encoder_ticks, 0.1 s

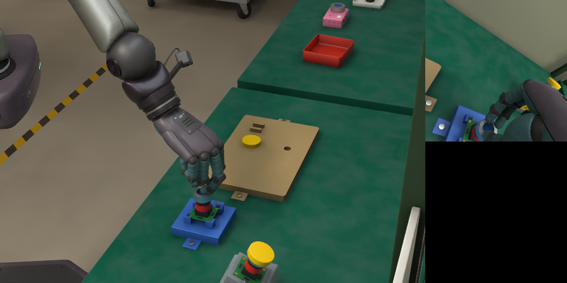R joints 39 31 2 110 10 2 -12, 479 -301 890, 0 0 -100, 81 -59 0, 9, tips 15 35 124, 24 59 126, 6 59 125, -10 40 66, -22 39 60. Torso joints 657. Camera 471 -1248 1577, 2 84 -54, 100 -5 -3
2492,2406,2065,3299,2163,2066,1911,9,15,35,124,24,59,126,6,59,125,-10,40,66,-22,39,60,657

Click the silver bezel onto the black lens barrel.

2491,2411,2066,3301,2164,2059,1912,9,15,35,124,24,59,125,6,59,125,-10,40,66,-21,39,60,657
